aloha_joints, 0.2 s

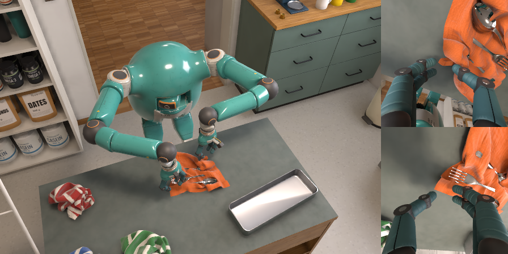R joints 115 56 -73 84 101 -92 -58, 568 -127 918, -3 7 -100, -38 92 7, 30, tips 0 -24 145, 12 23 147, -12 23 146. L joints 119 51 -74 106 -79 92 17, 461 54 920, -1 1 -100, 43 -90 -1, 30, tips 0 24 145, 12 -23 147, -12 -23 147. Torso joints 381. Base. Camera 1274 -280 2101, -62 20 -76, 32 95 -1
[2.083, 0.898, -1.289, 1.844, -1.379, 1.602, 0.290, 0.24, 0.000, 0.024, 0.145, 0.012, -0.023, 0.147, -0.012, -0.023, 0.147, 2.010, 0.971, -1.274, 1.473, 1.755, -1.600, -1.004, 0.24, 0.000, -0.024, 0.145, 0.012, 0.023, 0.147, -0.012, 0.023, 0.146, 0.381, 0.000, 0.000, 0.000]

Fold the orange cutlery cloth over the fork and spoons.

[2.073, 0.891, -1.280, 1.841, -1.388, 1.608, 0.158, 0.24, 0.000, 0.024, 0.145, 0.012, -0.023, 0.147, -0.012, -0.022, 0.147, 1.999, 0.981, -1.267, 1.479, 1.761, -1.584, -0.861, 0.24, 0.000, -0.024, 0.145, 0.012, 0.022, 0.146, -0.012, 0.023, 0.146, 0.381, 0.000, 0.000, 0.000]
